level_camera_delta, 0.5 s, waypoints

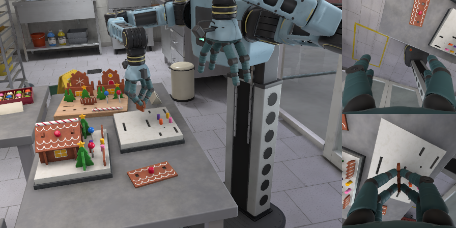R -130 447 1119, 0 100 0, 79 0 61, 1, tips 19 -9 130, 19 8 131, -19 9 130, -19 -8 131. L 120 262 823, 0 100 0, -56 0 83, 112, tips 19 66 131, 19 -66 131, -19 -66 131, -19 66 131. Base. Camera 563, -2 41 91, 100 4 0

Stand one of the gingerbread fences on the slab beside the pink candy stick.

R613519429500541499499t500511495i500481490m500485492r500518491 L500500500500500500500 B500500500
